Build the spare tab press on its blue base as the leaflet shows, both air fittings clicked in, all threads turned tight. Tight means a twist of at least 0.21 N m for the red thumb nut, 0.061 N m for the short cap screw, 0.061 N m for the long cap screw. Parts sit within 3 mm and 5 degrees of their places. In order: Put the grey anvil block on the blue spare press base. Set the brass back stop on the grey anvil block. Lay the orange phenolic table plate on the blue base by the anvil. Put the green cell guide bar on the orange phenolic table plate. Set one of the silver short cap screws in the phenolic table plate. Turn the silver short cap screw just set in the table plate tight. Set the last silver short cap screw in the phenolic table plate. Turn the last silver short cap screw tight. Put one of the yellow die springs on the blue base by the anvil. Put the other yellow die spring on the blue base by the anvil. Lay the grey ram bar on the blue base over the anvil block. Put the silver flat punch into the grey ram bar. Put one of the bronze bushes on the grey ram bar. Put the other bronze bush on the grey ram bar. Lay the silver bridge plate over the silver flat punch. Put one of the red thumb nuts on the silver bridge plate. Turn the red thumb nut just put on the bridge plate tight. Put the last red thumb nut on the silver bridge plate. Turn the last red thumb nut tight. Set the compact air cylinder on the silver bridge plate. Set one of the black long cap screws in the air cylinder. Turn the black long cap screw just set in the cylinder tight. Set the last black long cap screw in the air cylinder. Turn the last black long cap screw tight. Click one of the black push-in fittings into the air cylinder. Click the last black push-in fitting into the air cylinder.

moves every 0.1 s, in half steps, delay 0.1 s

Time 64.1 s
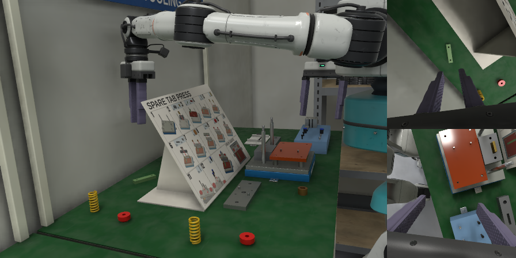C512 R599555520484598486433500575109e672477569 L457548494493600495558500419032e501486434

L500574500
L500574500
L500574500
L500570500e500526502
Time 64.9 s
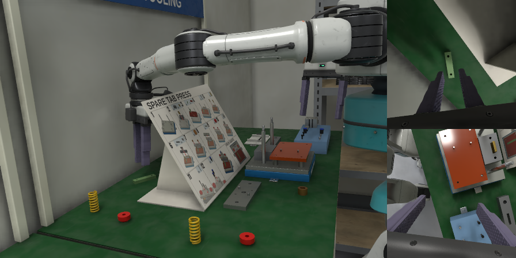C512 R599555520484598486433500575109e672477570 L457578494493600495558500419032e501499435

hold
L500500500
hold
hold
Le500486502
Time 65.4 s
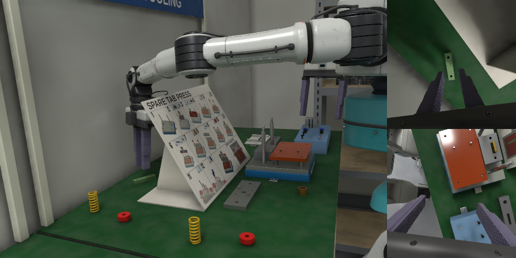C512 R599555520484598486433500575109e672477570 L457580494493600495558500419032e501500435

Le501474506
Re502498500 L500498502e501472510
Le503474512
Le503476510
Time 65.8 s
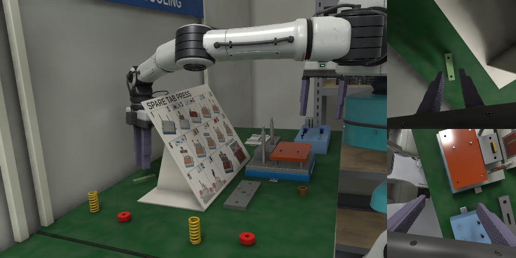C512 R599555520484598486433500575109e672477569 L457580494493600495558500419032e501496436

Le504474514
Le506472515
Le505478511
L500500500
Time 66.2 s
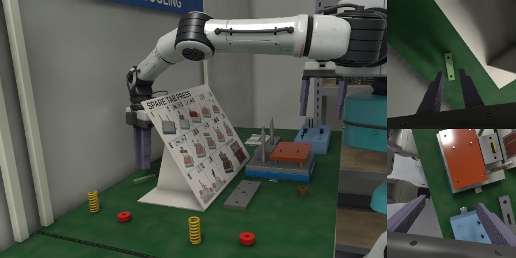C512 R599555520484598486433500575109e672477569 L457580494493600495558500419032e502490438

hold
hold
hold
L500512502
L500526504e500522504
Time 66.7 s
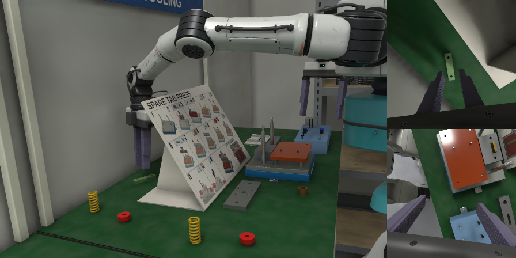C512 R599555520484598486433500575109e672477569 L457580494493600495558500419032e502489439

L503536506e498536502
L500542504e498540504
L500536502
L500524502500502500500
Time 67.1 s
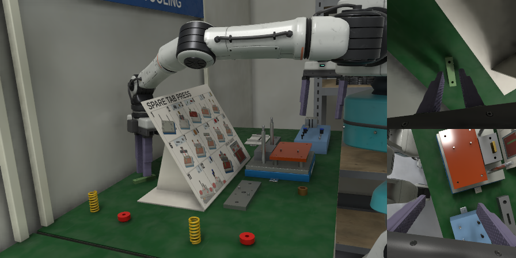C512 R599555520484598486433500575109e672477569 L457587495493600495558500419032e502496440

L500510500
L500504500
hold
hold
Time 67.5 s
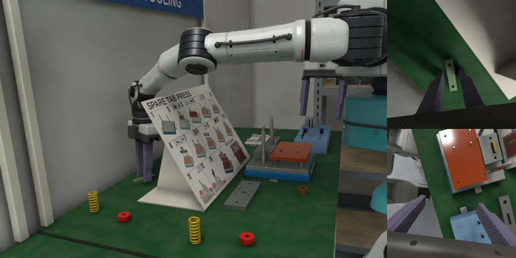C512 R599555520484598486433500575109e672477569 L457591495493600495557500418032e503498441

R503500506502494500500 L500500500500500500468
R508500515502486500500
R513498527504474498500
R518498536508464497500
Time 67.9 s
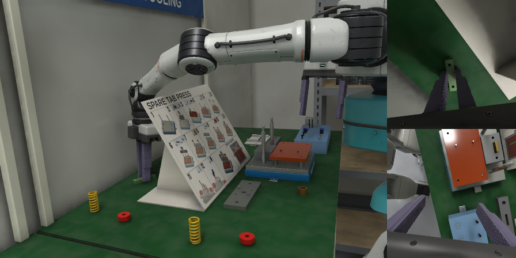C512 R600555522486598486428500569109e673477569 L457591495493600495557500418015e503498441

R519498542510458499500
R522498546510456499500
R522498546510456497500
R520498546510456497500 L500498500
